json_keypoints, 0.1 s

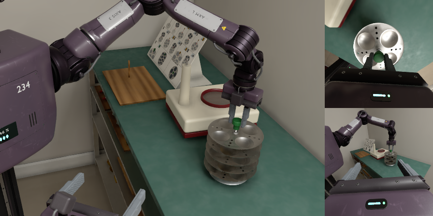R 472 -49 368, -26 96 -9, 96 27 2, 110. L 470 536 208, 0 0 -100, 100 0 0, 30. Base. Camera 814 -402 837, -47 71 -52, 82 58 4
{"right": {"points": [503.2, -164.0, 378.5, 409.1, -65.9, 366.3, 534.4, -31.4, 369.4]}, "left": {"points": [469.7, 536.6, 328.0, 494.6, 536.0, 208.0, 444.5, 536.2, 208.0]}, "base": [0.0, 0.0, 0.000]}

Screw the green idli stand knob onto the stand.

{"right": {"points": [503.4, -163.9, 378.1, 409.3, -65.8, 366.0, 534.6, -31.4, 369.3]}, "left": {"points": [469.2, 536.3, 321.8, 479.1, 535.8, 201.8, 459.1, 535.8, 201.8]}, "base": [0.1, 0.0, 0.000]}
